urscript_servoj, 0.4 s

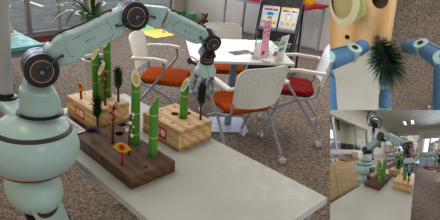R joints 16 54 57 17 62 -3, 665 -129 237, 13 21 -97, 93 -36 5, 49, tips 0 -33 146, 28 17 146, -28 16 146. Torso joints 317. Base. Camera -543 -1326 862, 59 71 -39, 78 -63 4
servoj([0.2785, 0.9357, 0.9991, 0.2972, 1.0826, -0.0454])
rq_move(166)
set_thumb([0.000, -0.033, 0.146])
set_index([0.028, 0.017, 0.146])
set_middle([-0.028, 0.016, 0.146])
set_torso([0.317])
set_base([0.000, 0.000, 0.0000])

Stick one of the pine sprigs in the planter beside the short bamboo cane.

servoj([0.2783, 0.9391, 1.0017, 0.2982, 1.0755, -0.0470])
rq_move(156)
set_thumb([0.000, -0.036, 0.146])
set_index([0.032, 0.019, 0.146])
set_middle([-0.032, 0.018, 0.146])
